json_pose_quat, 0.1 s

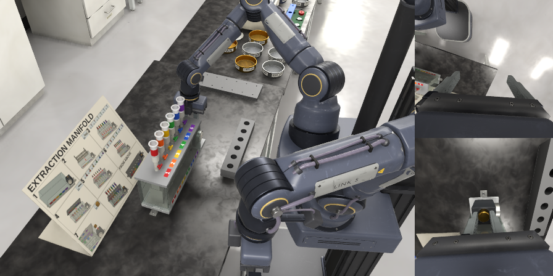R 476 -258 104, 1 0 -100, -98 21 -1, 26. L 281 449 432, 0 0 -100, 0 100 0, 110. Base. Camera 334 807 1115, 5 -70 -71, -100 -8 0
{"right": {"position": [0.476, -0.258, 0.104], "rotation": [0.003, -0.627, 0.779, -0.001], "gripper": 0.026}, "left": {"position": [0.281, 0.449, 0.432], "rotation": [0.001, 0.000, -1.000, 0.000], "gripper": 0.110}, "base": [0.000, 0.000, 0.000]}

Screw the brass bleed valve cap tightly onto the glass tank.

{"right": {"position": [0.476, -0.259, 0.104], "rotation": [0.002, -0.428, 0.904, -0.002], "gripper": 0.000}, "base": [0.000, 0.000, -0.001]}
